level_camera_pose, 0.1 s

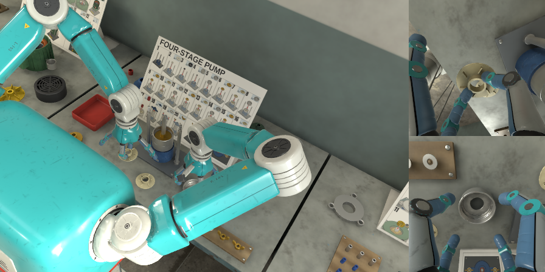R 91 930 665, -1 100 0, -21 0 98, 80, tips 0 -47 123, 47 0 123, 0 47 123, -47 0 123. L -120 916 748, 0 100 0, 23 0 97, 22, tips 0 18 123, 84 0 117, 0 -18 123, -87 0 116. Base. Camera 1004, 9 74 67, 99 -13 0
R523732416499600500479500598080t500500500i500500500m500500500r500500500 L470729437500600500523500597022t500500500i500500500m500500500r500500500 B500500500

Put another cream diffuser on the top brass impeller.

L472723438500600499538500592008t500495497i499500501m500507497r504500503
